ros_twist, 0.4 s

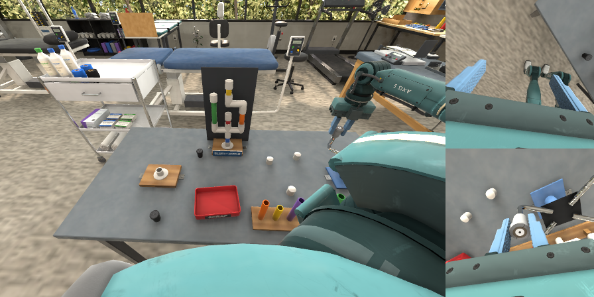R 257 -677 201, -1 0 -100, -74 -67 1, 29. L 426 335 321, 0 0 -100, 0 -100 0, 110. Base. Head -34 44. Camera 98 -48 580, 59 -41 -69, -57 -82 0

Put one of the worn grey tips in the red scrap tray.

right_twist: {linear: {x: 0.000, y: 0.000, z: 0.068}, angular: {x: 0.01, y: -0.02, z: 0.00}}
right_gripper: {position: 0.028}
left_twist: {linear: {x: 0.000, y: 0.000, z: 0.000}, angular: {x: 0.00, y: 0.00, z: 0.00}}
left_gripper: {position: 0.110}
cmd_vel: {linear: {x: 0.000, y: 0.000}, angular: {z: 0.000}}
head: {pan: 0.00, tilt: 0.00}
